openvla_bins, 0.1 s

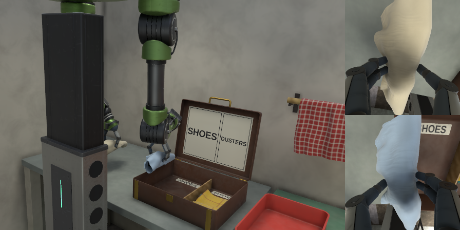R -74 222 1572, -5 97 23, 89 15 -44, 58, tips 0 -40 145, 12 35 146, -12 35 146. L -364 171 1764, -5 97 23, 91 14 -40, 58, tips 0 38 145, 12 -38 147, -12 -36 146. Base. Camera 1532, 5 -97 -23

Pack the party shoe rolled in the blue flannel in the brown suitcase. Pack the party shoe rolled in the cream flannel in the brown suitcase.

133 130 125 128 130 129 87 128 128 128 128 128 128 128 128 128 132 129 126 127 133 129 87 128 128 128 128 128 128 128 128 128 128 128 128
